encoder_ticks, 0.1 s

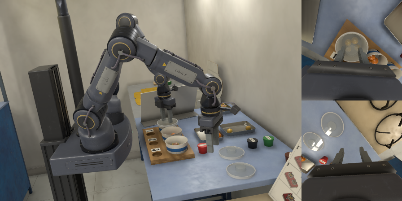R joints 12 32 2 89 -25 57 33, 501 -318 992, 1 1 -100, -50 -86 -1, 49. L joints -36 34 -29 125 -9 28 59, 356 145 930, 1 0 -100, 64 -77 0, 41. Torso joints 577. Base. Camera 329 -1271 1472, -3 96 -29, 99 0 -11
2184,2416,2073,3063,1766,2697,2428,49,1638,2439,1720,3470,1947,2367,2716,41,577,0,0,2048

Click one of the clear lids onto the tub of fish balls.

2183,2416,2074,3059,1767,2701,2427,49,1657,2460,1732,3469,1954,2349,2708,36,575,0,0,2048
